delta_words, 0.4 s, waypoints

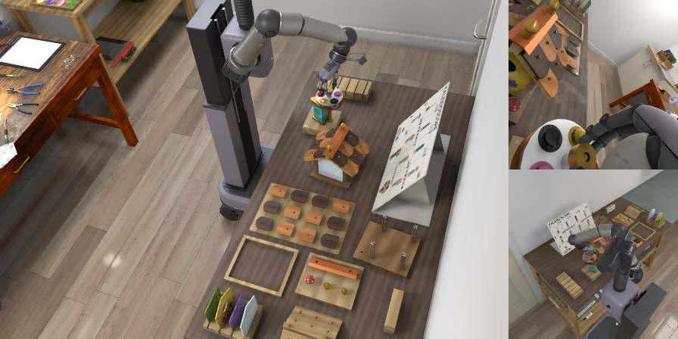R 100 1331 1440, 0 100 0, -81 0 -58, 21, tips 13 22 104, 20 55 106, 5 56 105, -8 36 47. Base. Camera 1527, -10 77 63, 99 13 0

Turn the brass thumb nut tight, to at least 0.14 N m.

R right 1 up 1 away 2 ccw 20 tipright 1 open 9t500495500i500505500m500505500r500500500 B500500500
